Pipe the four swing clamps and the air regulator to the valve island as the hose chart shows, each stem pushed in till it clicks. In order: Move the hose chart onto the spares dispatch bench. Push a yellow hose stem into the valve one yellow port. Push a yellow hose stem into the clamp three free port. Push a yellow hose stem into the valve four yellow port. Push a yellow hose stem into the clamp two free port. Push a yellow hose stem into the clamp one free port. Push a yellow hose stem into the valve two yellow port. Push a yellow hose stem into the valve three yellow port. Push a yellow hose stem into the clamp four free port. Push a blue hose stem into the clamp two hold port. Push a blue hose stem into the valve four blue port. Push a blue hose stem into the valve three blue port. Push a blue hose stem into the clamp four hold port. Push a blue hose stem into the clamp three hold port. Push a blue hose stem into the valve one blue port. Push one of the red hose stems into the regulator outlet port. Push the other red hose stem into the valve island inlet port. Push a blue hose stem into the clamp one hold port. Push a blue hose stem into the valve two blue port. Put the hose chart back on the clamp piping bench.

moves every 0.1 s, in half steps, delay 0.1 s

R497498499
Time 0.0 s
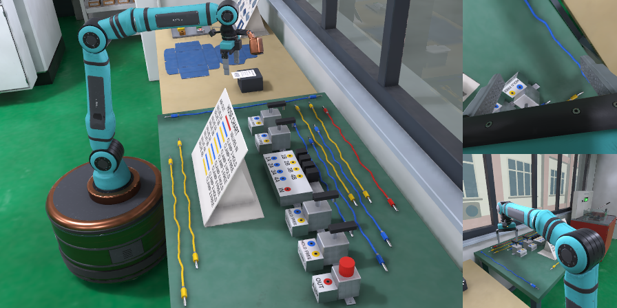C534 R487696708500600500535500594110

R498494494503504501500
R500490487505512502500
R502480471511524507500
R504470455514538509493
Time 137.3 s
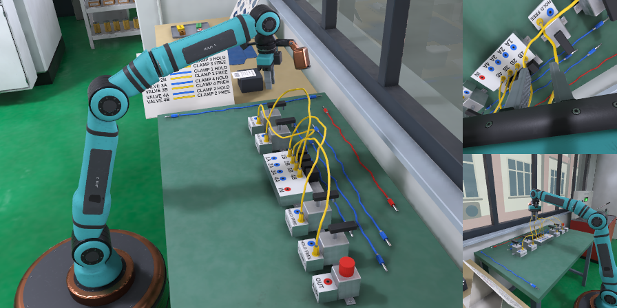C534 R523677624504600504534495594029

R555564627514550533500
R560582615518552531500
R561598601519552528500
R561608589521552524500
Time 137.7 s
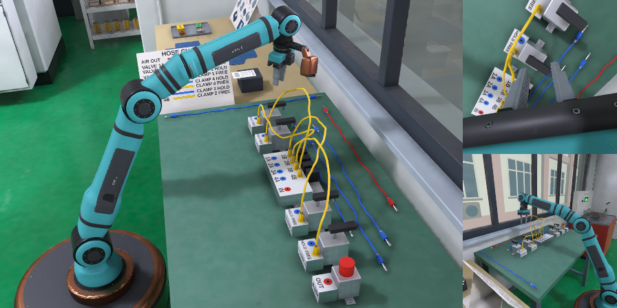C534 R532687647488599511560498580032

R559618581521550521500
R554626572523548517500
R544632566520544514500
R537632558517540511500
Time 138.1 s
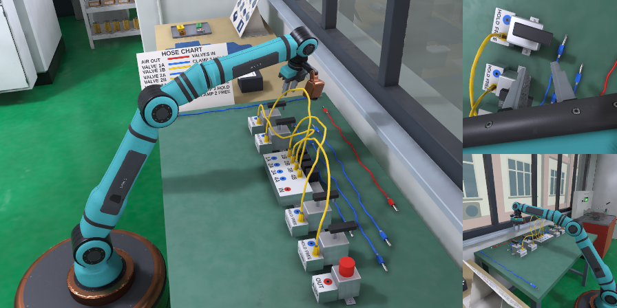C534 R542707662480594527581500559032

R525622549515532507500
R515608536511524506500
R506582523508516503500
R501556513
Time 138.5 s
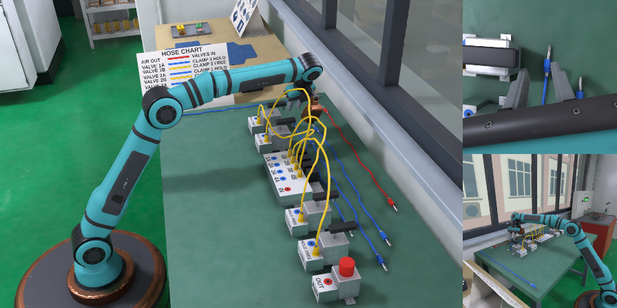C534 R547728671482590539591500542032

R500532504
hold
hold
hold
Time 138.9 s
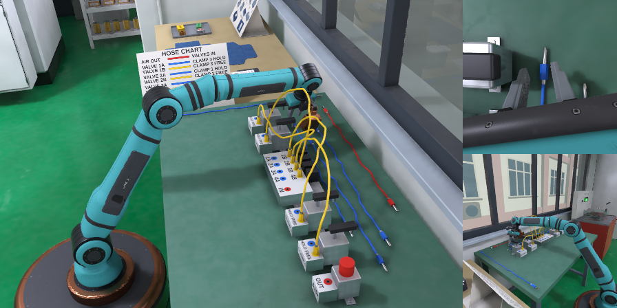C534 R548736673482589542592500538032

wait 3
R497494498
hold
hold
R498496496
hold
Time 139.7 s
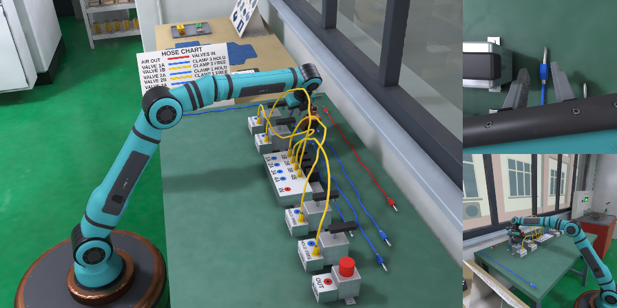C534 R548736672483589542592500538032

hold
hold
R498502499
R498510499
R499522497500502500500
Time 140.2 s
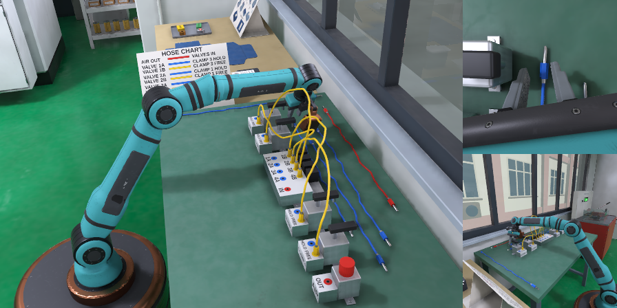C534 R548736672483589542592500538032

R499532497
R500538496
R499542497
R499534497
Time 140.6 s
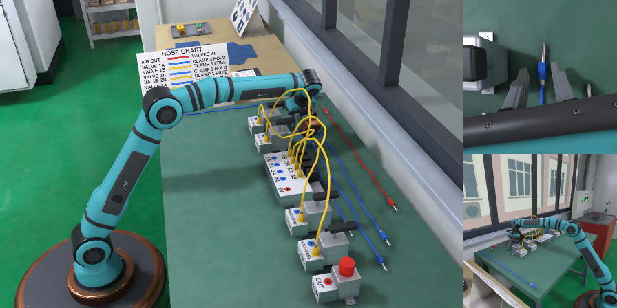C534 R548742672483589542593500538032

R498524499
hold
hold
hold
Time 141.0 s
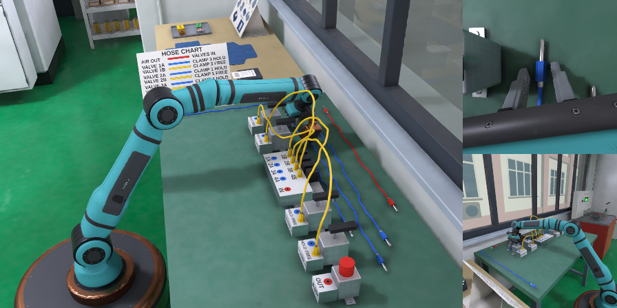C534 R548747672483589542593500538032

R497498498501500498468
hold
hold
hold
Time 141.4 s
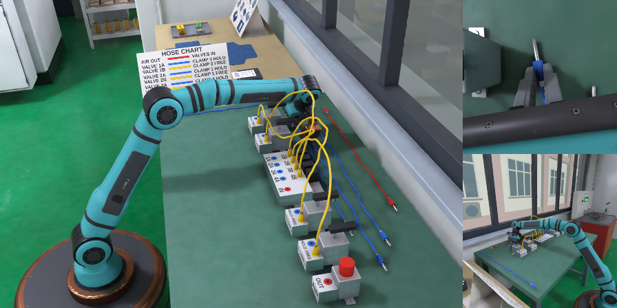C534 R548747672483589542593500538012

hold
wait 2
R498484499
R500468500
R501436503496498495500
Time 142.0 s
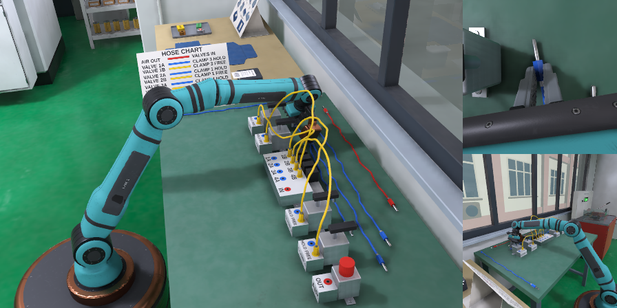C534 R548746672483589542593500538011

R501410505492494490500
R497384510485488482500
R493370512479482473500
R477370512471476464500
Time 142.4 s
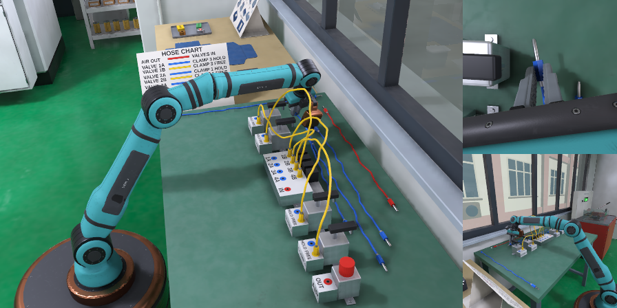C534 R549731673487592536591496542011

R457378508466472457500
R432392501464468453500
R412406493463466452500
R394424481464466451500
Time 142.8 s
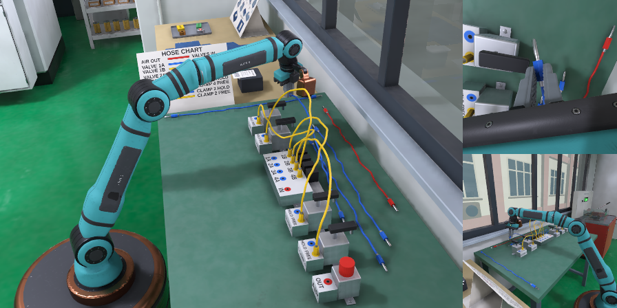C534 R541712674507598517580485558011

R385438471464466453500
R380454459464466453500
R383466449463466451500
R391480436464466451500
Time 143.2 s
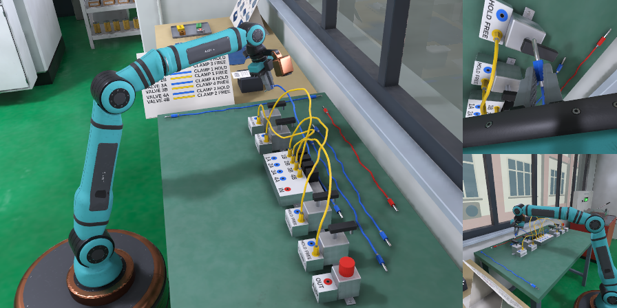C534 R523702669532595500561479576011

R404492425463464450500
R423506415464462449500
R446520411463462447500
R477536412466462448500
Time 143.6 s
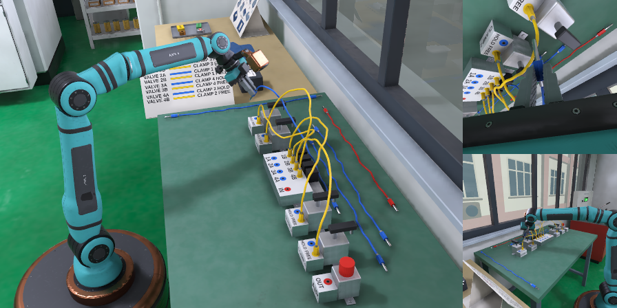C534 R507702657560580491537483591011

R504550416467460450500
R530562429470462453500
R545568441476464458500
R546570459484470466500
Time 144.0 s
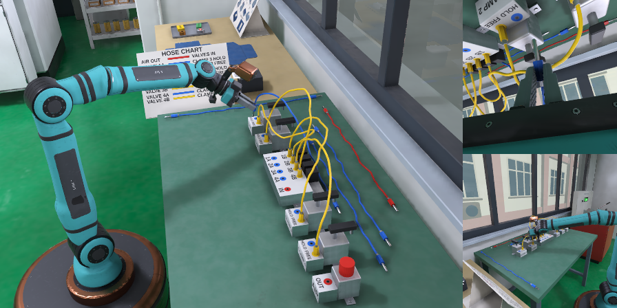C534 R509710643582557494512494599011

R539566473489476476500
R524554484493486485500
R512536492
R503518495499498496500
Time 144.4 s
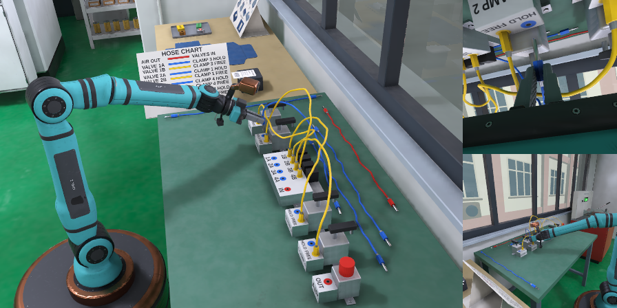C534 R516722639589546501499500600011

R499506498
hold
hold
hold
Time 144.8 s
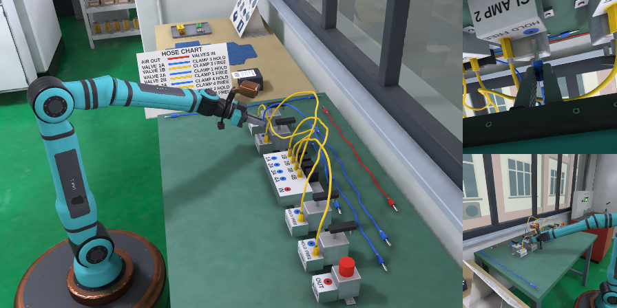C534 R516724638589545502498500600011

hold
hold
R499502498
R499510498
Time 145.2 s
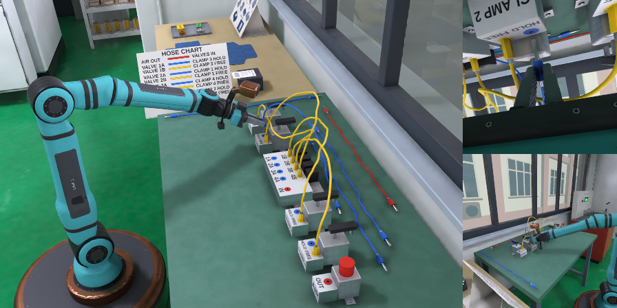C534 R516724638589545502498500600011

R499518498
R499522498
R498516499
R498508499
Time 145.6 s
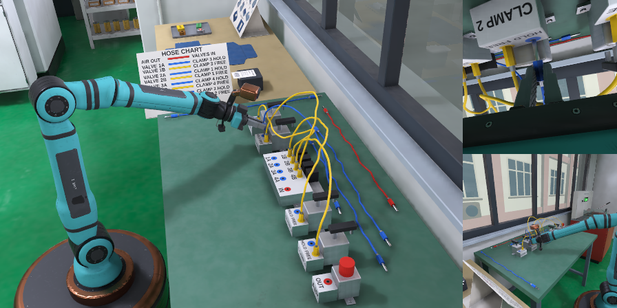C534 R516727638589545502498500600011

hold
hold
hold
R498510499
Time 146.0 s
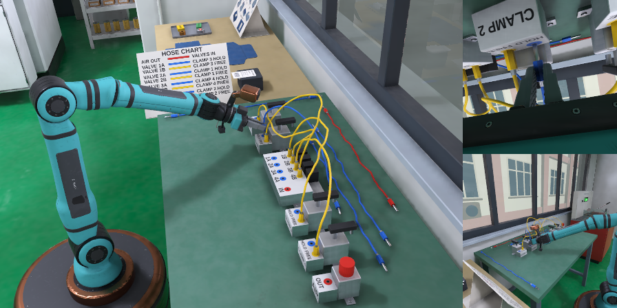C534 R516728638589545502498500600011

R498526499
R498538499
R498546501
R500548500
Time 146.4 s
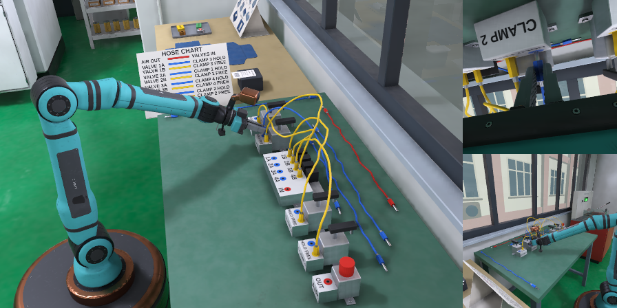C534 R516731638590544502498500600011

R500556500
R500552500
R499534498
R499522498
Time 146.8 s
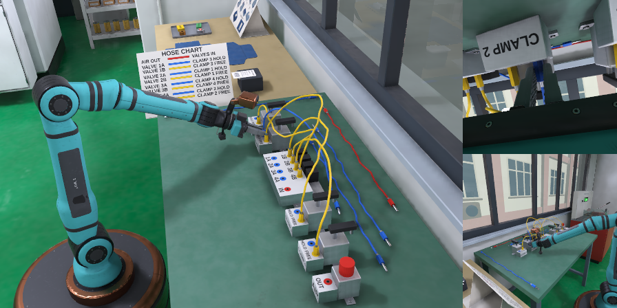C534 R516734638591541502498500600011

R499508498
R499498498
R499492498
hold
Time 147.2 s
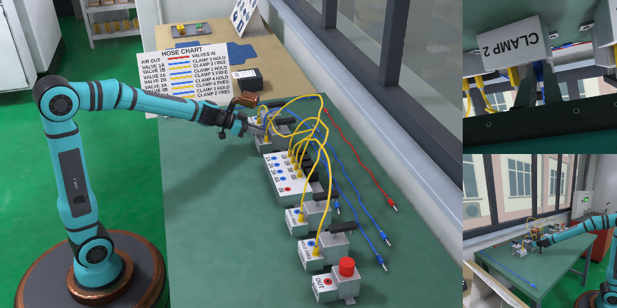C534 R516734638590544502498500600011

hold
hold
hold
R498496499500500500500
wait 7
R498496499500500500512
hold
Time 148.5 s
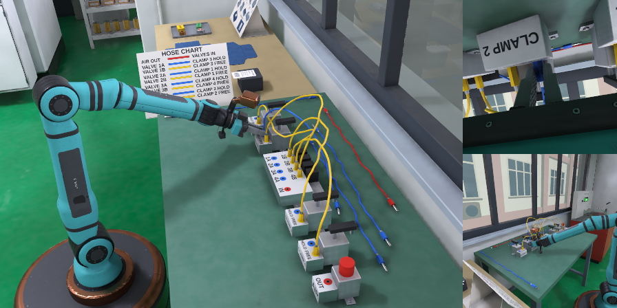C534 R516734638590544502498500600011

hold
hold
R496496499
R485488498
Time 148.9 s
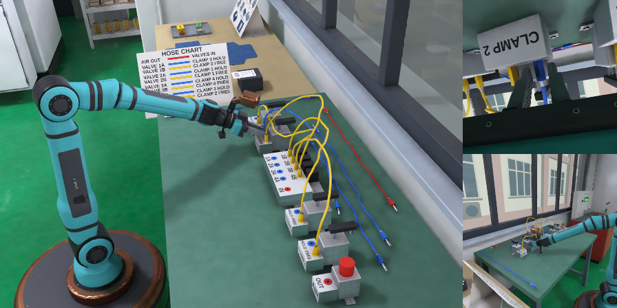C534 R516734638590544502498500600023

R472476495
R453460487497502503500
R440446474496504507500
R439430456490506511500
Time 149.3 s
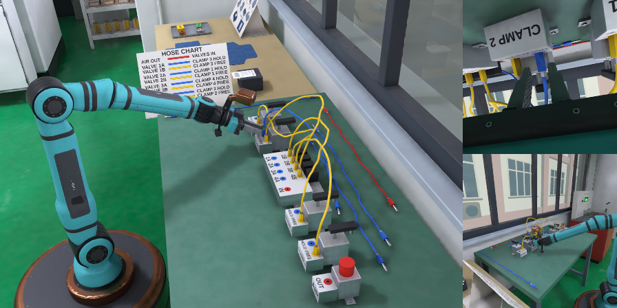C534 R511730637589545501498501600023

R448418437488506516500
R469410419485506521500
R490408407482506526500
R511410399481506528500
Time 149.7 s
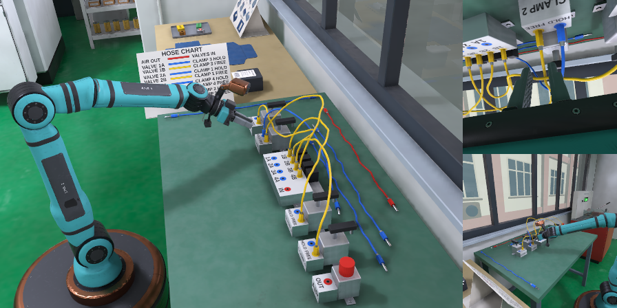C534 R504716626585553494502508600023

R526410397482504530500
R541414397482500532500
R552416398485494533500
R564418398486490535500
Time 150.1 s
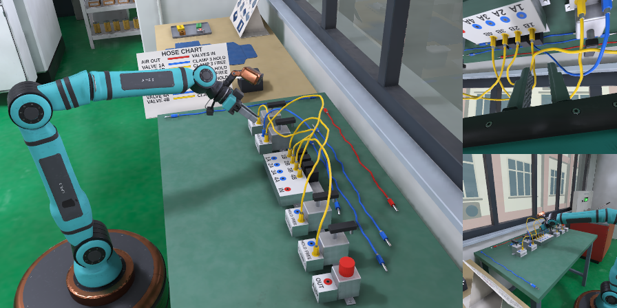C534 R509702609574567487501519598023

R573422400486486536503
R583426402487482537500
R588432402487478536500
R595436403487474535500
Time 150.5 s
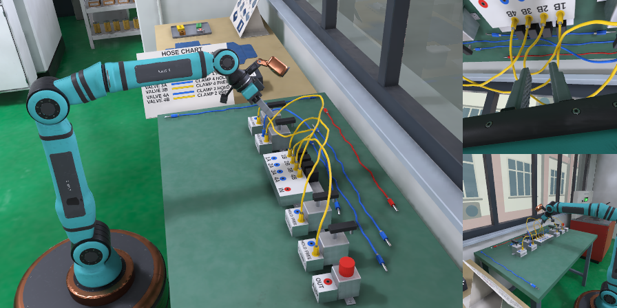C534 R522689592558580487487525596026

R599442403487470534503
R604448404487466536500
R607456406486464535500
R609466406485460532500
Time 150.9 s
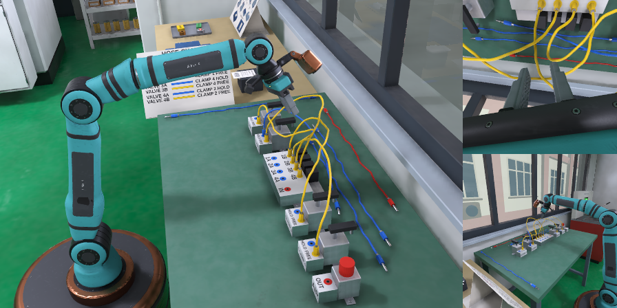C534 R542679574540591490462526589029

R609476407485458531503
R603490410484456530500
R598504413484454530500
R591526418482454531500
